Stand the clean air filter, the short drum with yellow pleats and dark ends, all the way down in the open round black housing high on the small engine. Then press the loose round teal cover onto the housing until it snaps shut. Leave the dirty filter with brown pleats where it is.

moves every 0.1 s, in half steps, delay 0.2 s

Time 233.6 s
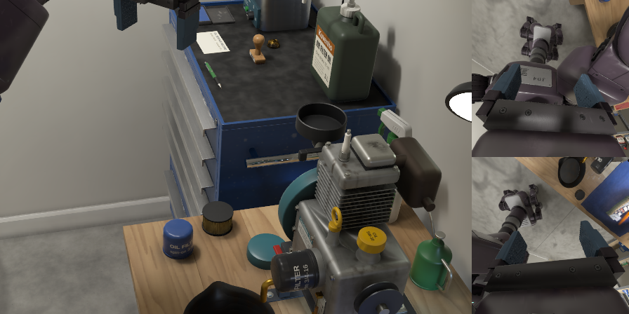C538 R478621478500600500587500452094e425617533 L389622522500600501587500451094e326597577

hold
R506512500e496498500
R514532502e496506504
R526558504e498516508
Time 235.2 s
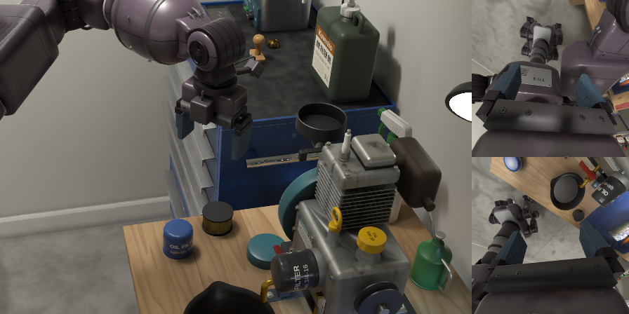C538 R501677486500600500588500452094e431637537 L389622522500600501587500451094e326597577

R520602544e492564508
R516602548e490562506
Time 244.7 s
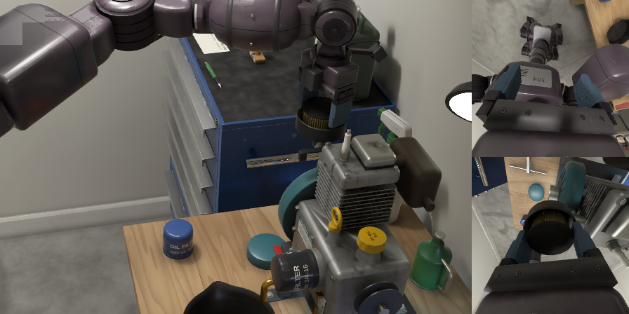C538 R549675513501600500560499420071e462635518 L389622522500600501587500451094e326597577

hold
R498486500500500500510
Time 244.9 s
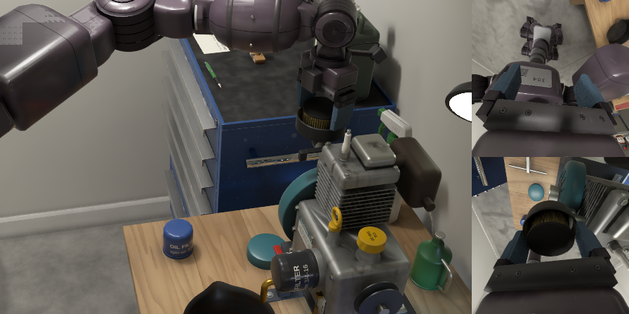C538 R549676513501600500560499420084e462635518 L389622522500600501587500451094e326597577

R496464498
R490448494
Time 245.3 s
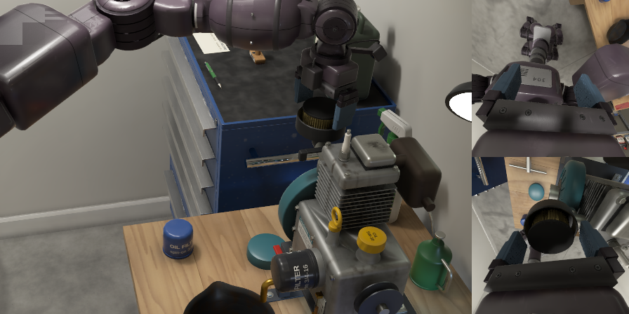C538 R548673513500600500560500420094e461634518 L389622522500600501587500451094e326597577

R482480486
R490490492
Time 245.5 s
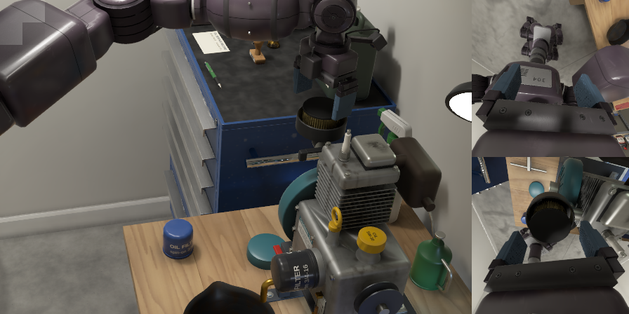C538 R547667512501600500560499420094e460630518 L389622522500600501587500451094e326597577

hold
R498498498
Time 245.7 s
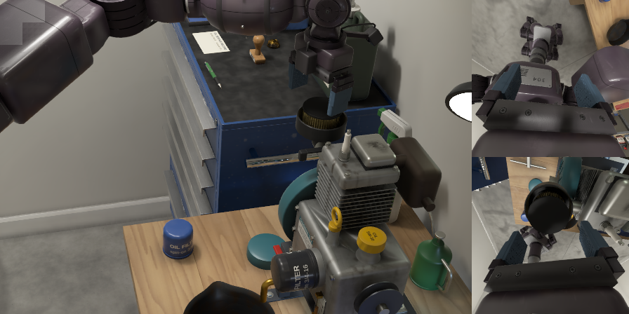C538 R544665510501600500560499420094e458629519 L389622522500600501587500451094e326597577

hold
hold
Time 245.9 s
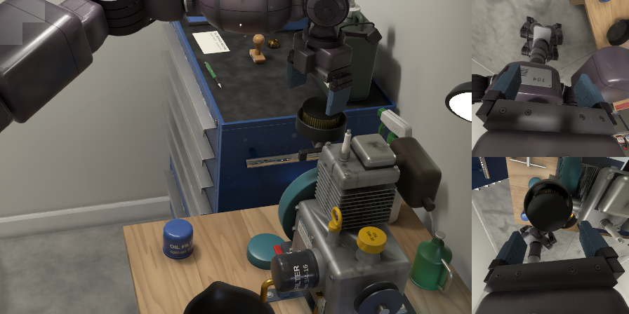C538 R544665510501600500560499420094e458628520 L389622522500600501587501451094e326597577

hold
R482500514e482490512 Le500500498
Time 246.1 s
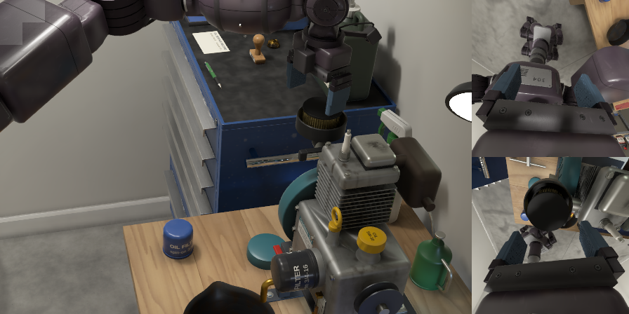C538 R544664510501600500560499420094e457628520 L389622522500600501587500451094e326597577

R460500528
R434498548
R420502556
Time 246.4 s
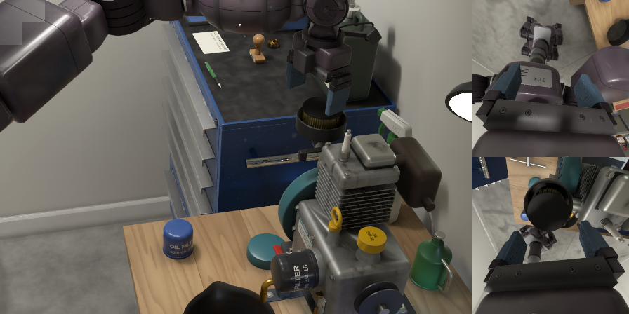C538 R543665511501600500560500420094e456628520 L389622522500600501587501451094e326597577

R410512560
R408528558e412524554
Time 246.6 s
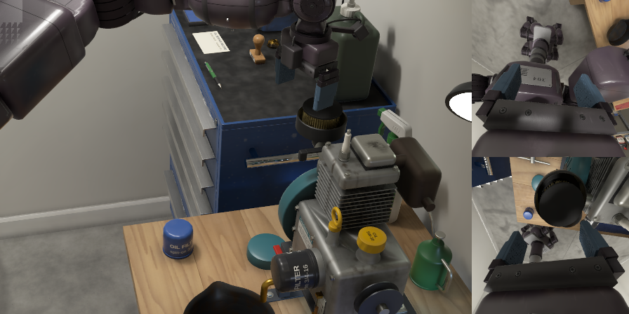C538 R537664515501600500560500420094e450627525 L389622522500600501587501451094e326597577

R420556546e420542548
R438586530498502502500e438554538
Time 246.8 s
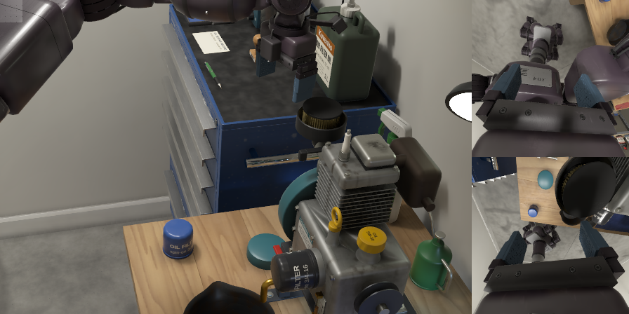C538 R528665521501600500560499420094e441627530 L389622522500600501587501451094e326597577

R462608516e460564528
R476616510e478574520
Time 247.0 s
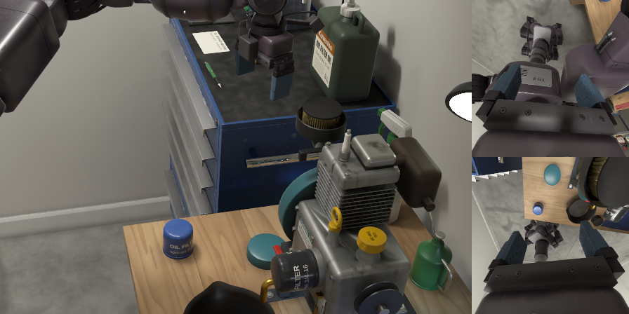C538 R519670526501600500560499420094e433631535 L389622522500600501587500451094e326597577

R486620504
R490618502
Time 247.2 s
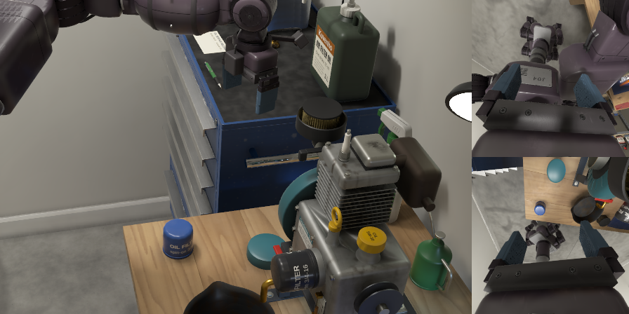C538 R515681529501600500559499420094e428637538 L389622522500600501587500451094e326597577

R494620500
R500620500
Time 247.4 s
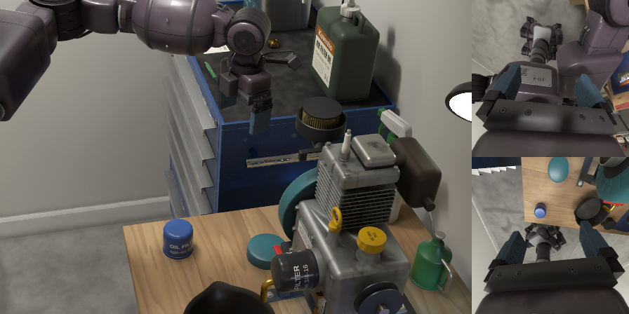C538 R513693529500600500559500420094e427645540 L389621522500600501587500451094e325597577

R506620498
R510618496
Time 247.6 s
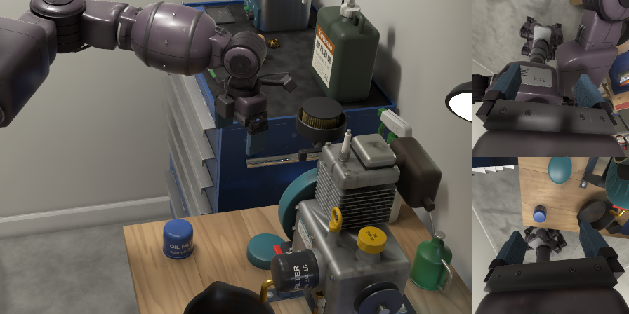C538 R512705529500600500559500420094e426652541 L389622522500600501587500451094e326597577

R514616492500502500500
R520616492
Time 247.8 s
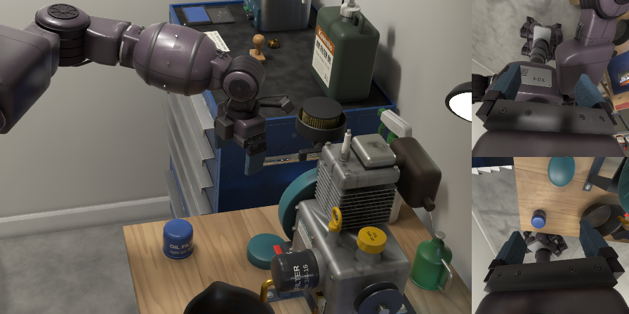C538 R513717529500600500559500420094e427659540 L389622522500600501587500451094e326597577

R528616490
R532614488
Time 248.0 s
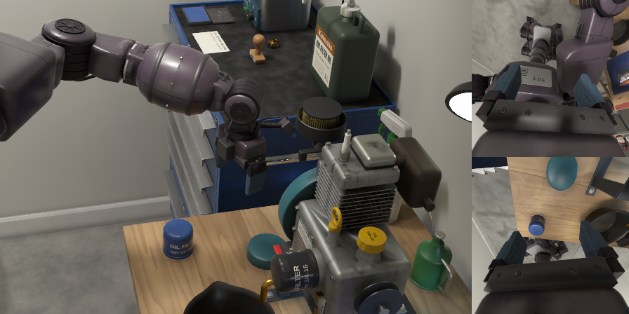C538 R514729529500600500559500419094e430666539 L389622522500600501587500451094e326597577

R536608486
R536600486
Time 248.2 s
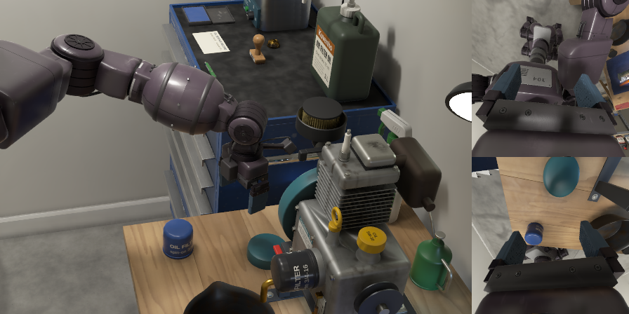C538 R517741528499600499559500419094e433673536 L389622522500600501587500451094e326597577

R534580488
R528562490
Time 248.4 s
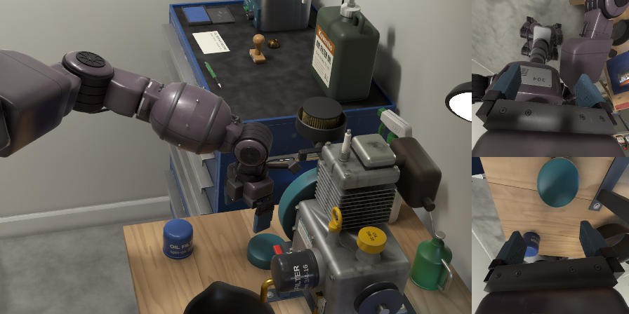C538 R520752527499600499559500419094e438680533 L389622522500600501587500451094e326597577

R520540496
R512524496
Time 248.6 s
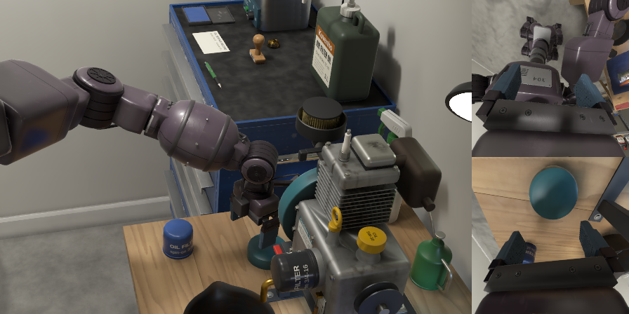C538 R524761525499600499559500419094e442685529 L389622522500600501587500451094e326597577

R506512500
hold
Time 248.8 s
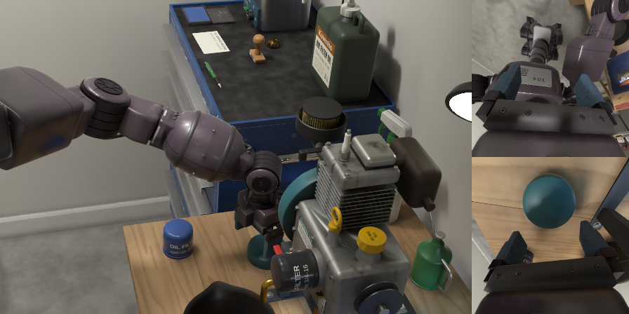C538 R526766525499600499559500419094e445688526 L389622522500600501587500451094e326597577

R502502500
hold
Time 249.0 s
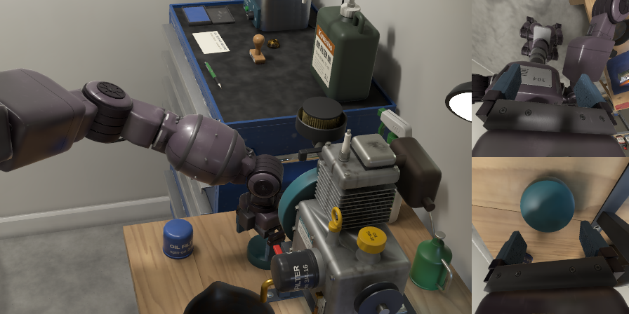C538 R527768524500600500559500419094e446689525 L389622522500600501587500451094e326597577

hold
hold
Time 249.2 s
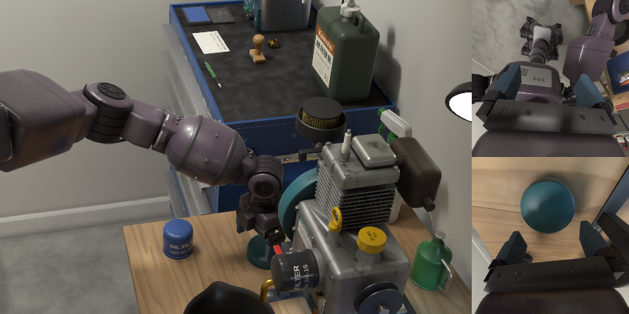C538 R527768524500600500559500419094e446689525 L389622522500600501587500451094e326597577

R510508508
R520520514
R528536518
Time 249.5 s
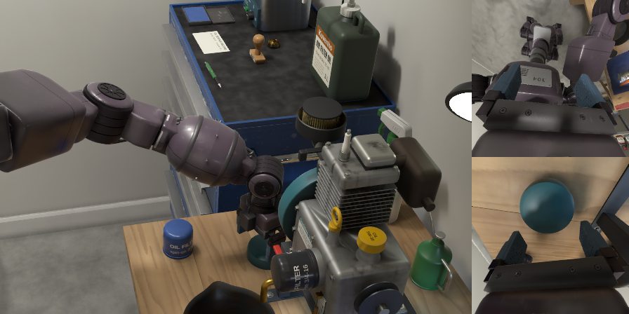C538 R527768524500600500559500419094e446689525 L389622522500600501587500451094e326597577

R528544518
R520540512
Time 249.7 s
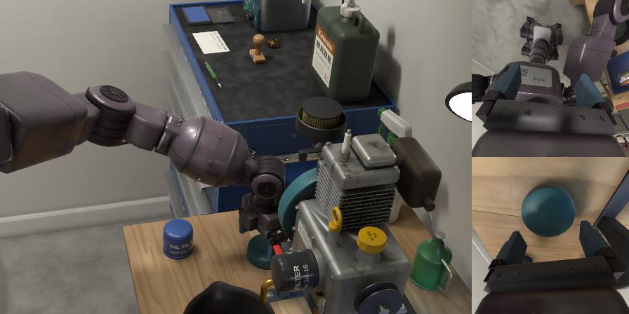C538 R529770526500600500559500419094e449690523 L389622522500600501587500451094e326597577

R510530506502500500460
R502520502502500500460
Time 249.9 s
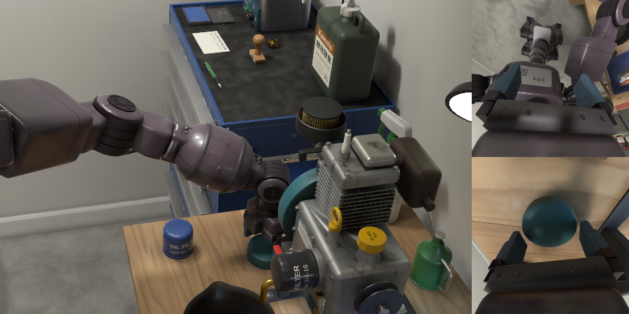C538 R532774528499600499559500419094e452693519 L389622522500600501587500451094e326597577

R500512502500500500460
R500508500500500498460
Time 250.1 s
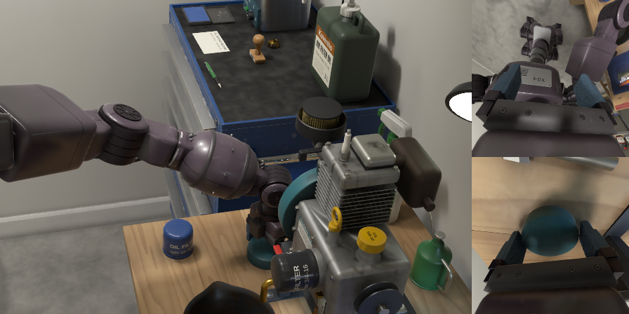C538 R533777528499600500559500419094e455695516 L389622522500600501587500451094e326597577

R500508500500500500490
R500508500500500500490
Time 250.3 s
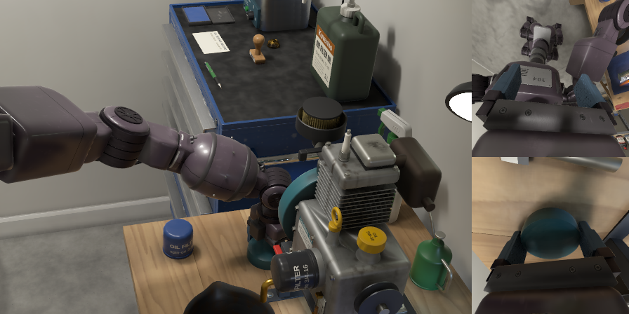C538 R533778528499600500559500419088e455696515 L388621522500600501587500451094e326597577

R500506500500500500490
hold
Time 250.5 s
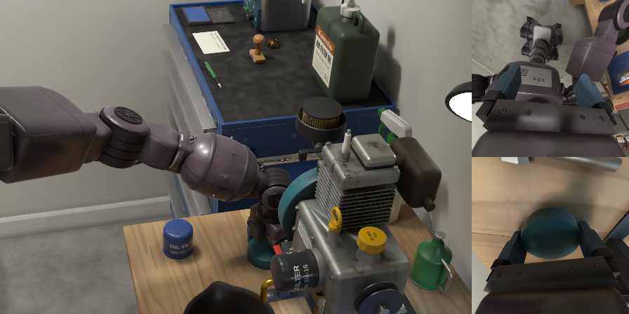C538 R533778528499600500559500419088e455696515 L388622522500600501587500451094e326597577

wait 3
R500484500
R498458502
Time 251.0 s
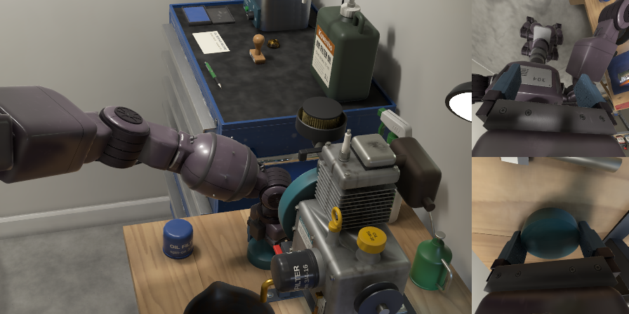C538 R533778528499600500559500419088e455696515 L389622522500600501587500451094e326597577

R492428508
R480414514
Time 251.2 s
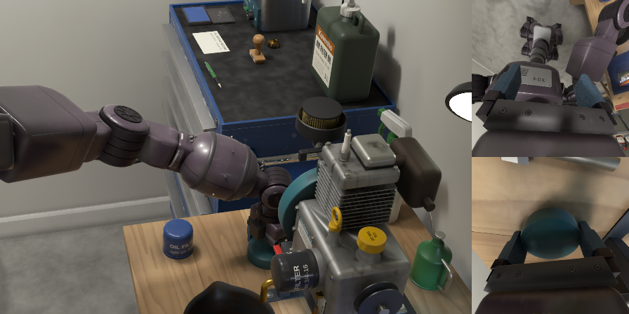C538 R533776528500600500559500419088e455696516 L389622522500600501587501451094e326597577

R466404526
R454402536
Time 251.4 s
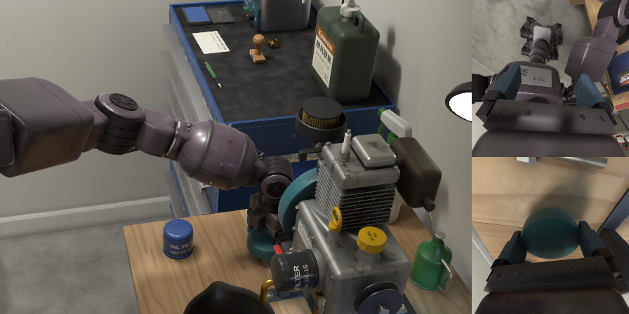C538 R532769529500600500559500419088e452692520 L389622522500600501587501451094e326597577

R450398542e440430556
R452396538
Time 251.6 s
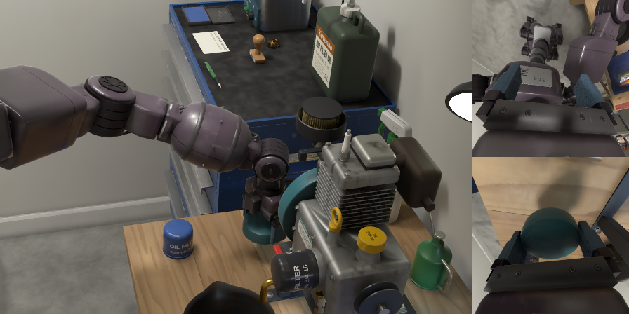C538 R528759532500600501559500419088e448686526 L389622522500600501587501451094e326597577

R460390532
R468388526
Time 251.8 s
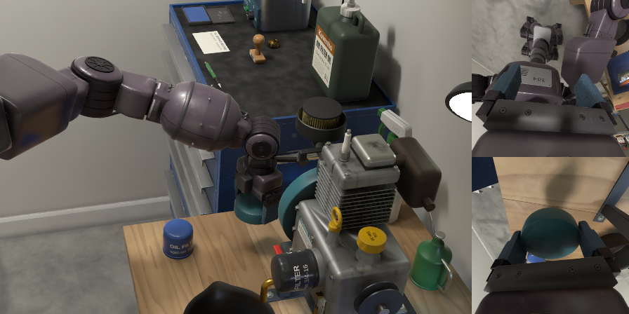C538 R523748536500600500559500419088e441679531 L389622522500600501587501451094e326597577

R478384520
R486382512
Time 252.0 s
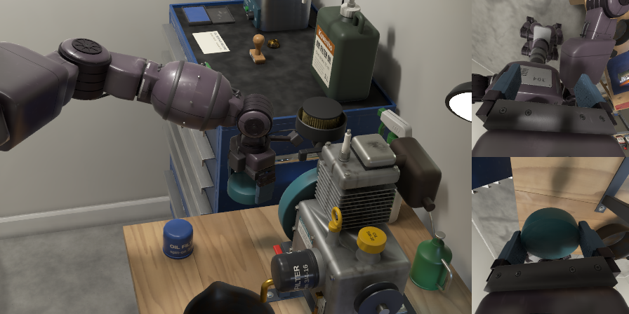C538 R519737539500600500559500419088e436672536 L389622522500600501587501451094e326597577

R492380506
R498380502
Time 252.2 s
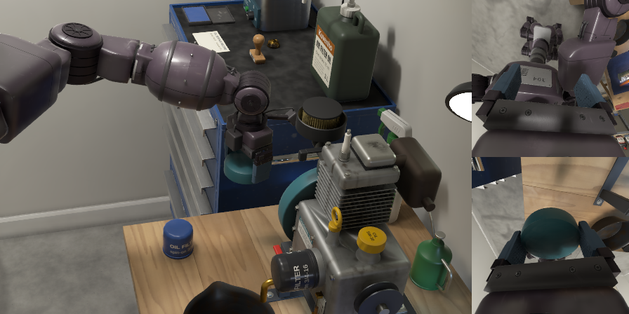C538 R517725541500600500559500419088e432666538 L389622522500600501587501451094e326597577

R502380500
R504380498
